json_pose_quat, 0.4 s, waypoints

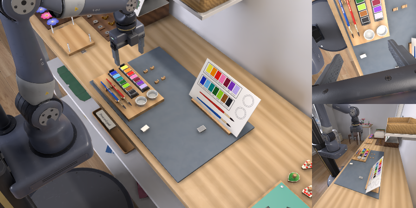R 410 34 258, 0 0 -100, 100 2 0, 90. Base. Camera -35 -754 1056, 37 53 -76, 81 -59 -1
{"arm": {"position": [0.410, 0.034, 0.258], "rotation": [0.001, 0.699, 0.715, 0.003], "gripper": 0.090}, "base": [0.000, 0.000, 0.000]}

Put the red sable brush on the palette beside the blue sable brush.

{"done": true}
